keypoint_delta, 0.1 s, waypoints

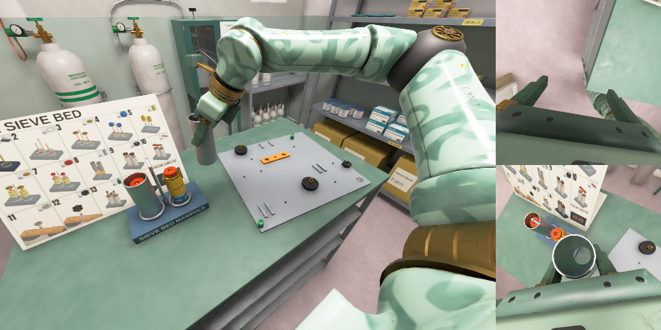R -111 227 386, -51 85 13, 26 1 96, 52. L -514 227 -52, 0 100 0, 83 0 56, 110. Base. Head -34 40. Camera 459, 0 65 76, 100 0 0

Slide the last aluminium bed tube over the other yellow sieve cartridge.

R422491468502498503490498485 L500500500500500500500501500 B500500500 E501500
